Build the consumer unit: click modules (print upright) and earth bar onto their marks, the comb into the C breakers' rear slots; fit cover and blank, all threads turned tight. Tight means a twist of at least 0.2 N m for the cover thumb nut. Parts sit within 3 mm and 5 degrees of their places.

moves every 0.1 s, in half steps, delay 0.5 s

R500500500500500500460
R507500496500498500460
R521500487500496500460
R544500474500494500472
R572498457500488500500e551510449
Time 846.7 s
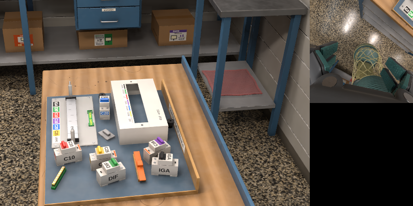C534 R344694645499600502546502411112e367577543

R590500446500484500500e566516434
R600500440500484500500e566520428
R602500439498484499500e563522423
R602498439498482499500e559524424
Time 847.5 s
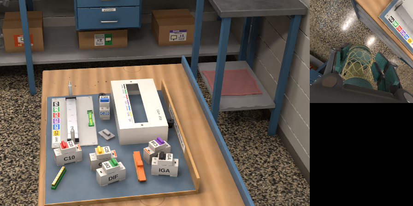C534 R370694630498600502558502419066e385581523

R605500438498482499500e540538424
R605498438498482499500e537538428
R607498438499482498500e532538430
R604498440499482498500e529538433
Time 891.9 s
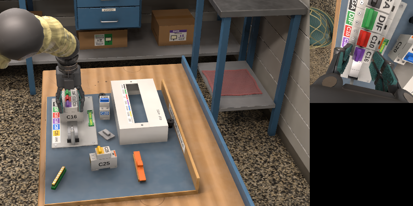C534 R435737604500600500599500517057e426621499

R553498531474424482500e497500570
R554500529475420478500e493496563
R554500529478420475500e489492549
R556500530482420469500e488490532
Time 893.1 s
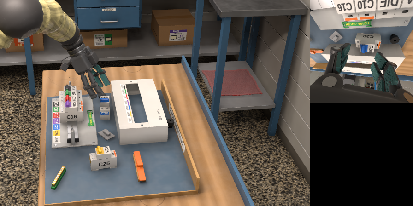C534 R461729618551586495509500600065e423618517

hold
R500506500
R498512499
R498522499
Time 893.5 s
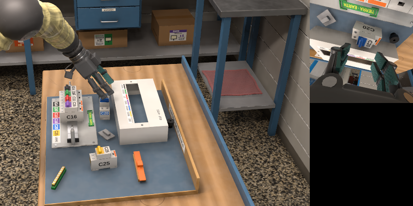C534 R464730620558582505491500600065e423618516

R498530499
R500530500e511518505
R500526500
R500518500
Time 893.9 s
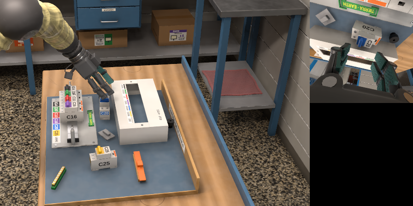C534 R464731620557582505492500600065e423618516

R498510499
R498504499
hold
hold
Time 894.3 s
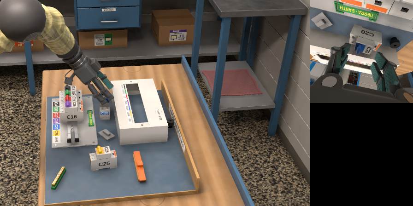C534 R464738619557582505492500600065e425622518

R500500500500500500470
hold
hold
hold
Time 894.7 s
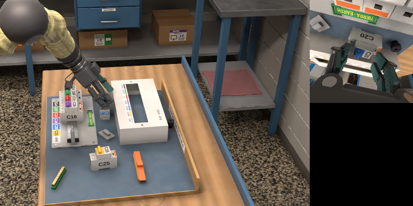C534 R464739619557582505492500600065e425622519

hold
hold
hold
hold
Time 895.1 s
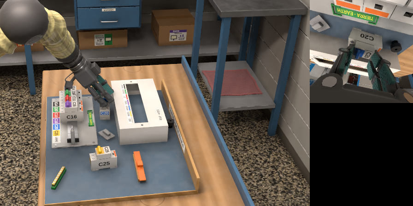C534 R464739619557582505492500600044e425622519

R500486500
R498468499500502500500
R490440493500514500500e483470488
R480418483500530500500e473458492
R467414471500550500500e462450507
R457424462500568500500e459450525
R451448456498578499500e466462536
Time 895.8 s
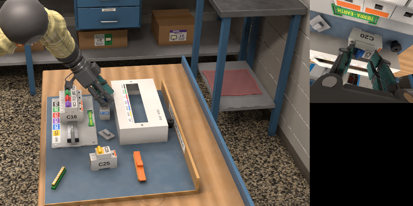C534 R464736619557582505492500600044e424620518

R447470453498582499500e473474540
R447488453498584499500e480486538
R446494452500584500500e487494529
R447500455500582500500e494498519
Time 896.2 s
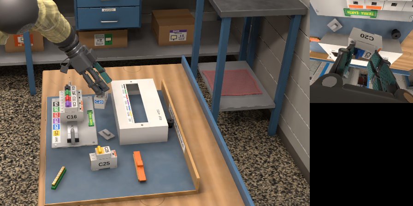C534 R457719613555582485527499596044e417611519

R452506458498574499500e500502513
R462524467498560499500
R472544477500544500500
R483560487499526502500
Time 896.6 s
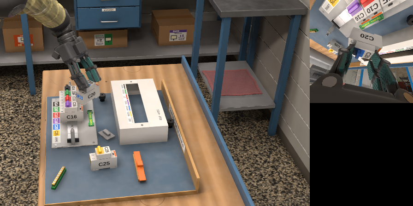C534 R448715604539582459573499568044e413607525

R491562495e520532517
R496548499500502500500e517528512
R500528500
R500512500
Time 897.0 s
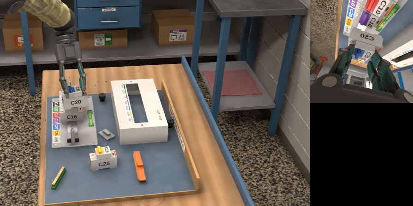C534 R438721595513582444598499521044e414608528

R498502501
hold
hold
R499506504
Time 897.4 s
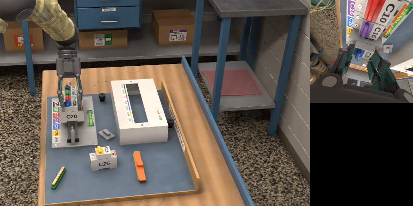C534 R437731594510582443599500517044e417614531

R498514508
R498516508
R498514506
R498514501
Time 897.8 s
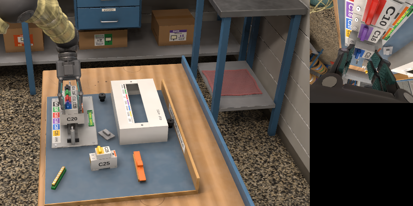C534 R437732594510582443599500517044e417614531

R498514499
R499514498
R499516498
R500526494e510516501
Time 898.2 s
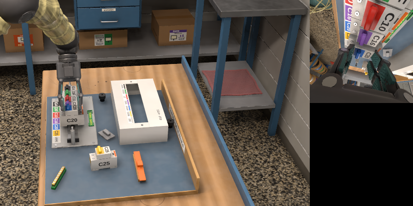C534 R436735596510582443599500517044e418616534

R502532494e513520500
R500532492
R500530492
R500524494
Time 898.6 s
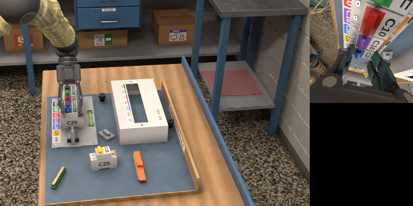C534 R436737596510582444599500517044e418616534

R499518498
R501512498
R500508500
R500506500
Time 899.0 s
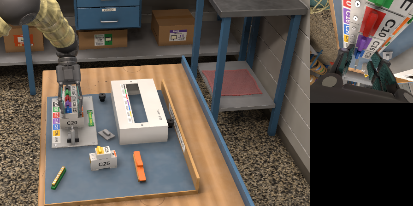C534 R436737596510582444599499517044e419617534

hold
hold
R499500502500500500500
hold
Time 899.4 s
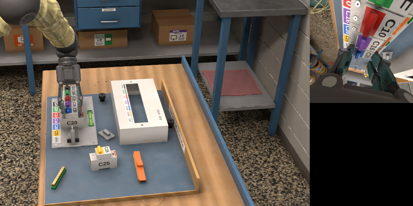C534 R436737596510582444599499517044e418617534

hold
hold
R499498502
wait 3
R499500502500500500513
hold
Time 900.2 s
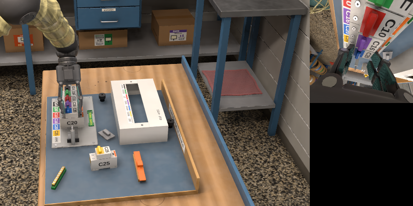C534 R436737596510582444599499517044e418616534

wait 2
R499498498
R499488498
R501476498
R504460495502500501500
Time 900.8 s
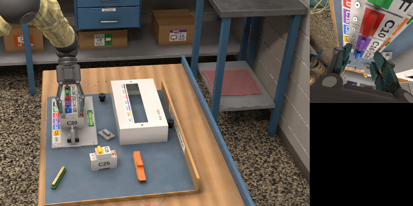C534 R436737596510582444598499517057e418616534

R509454484506500502509e495478455
R522468461511498503500e507486421
R538486438520498504500e515494390
R550498419527496506500e518502359
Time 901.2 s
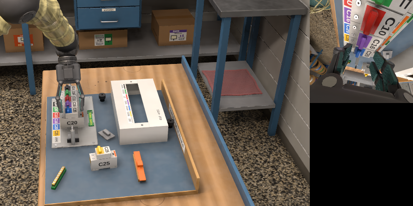C534 R436734595510582444598500517057e417615533

R558500407531494507500e517514334
R559500403532494505500e511526328
R556502404531496507500e492518347
R555504408529496507500e478514360
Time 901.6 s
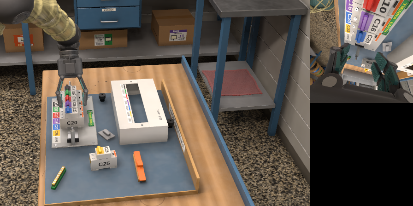C534 R441728588509587451598500518066e418611517

R555504408529494507500
R551512415527494506500
R545520426524496505500
R532520449517498505500
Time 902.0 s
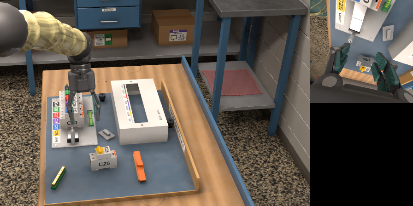C534 R454728567506596474597500522066e419615481

R517510472510498503500e497536449
R508502488e499518477
R501500496500500500500e499504496
R499500502
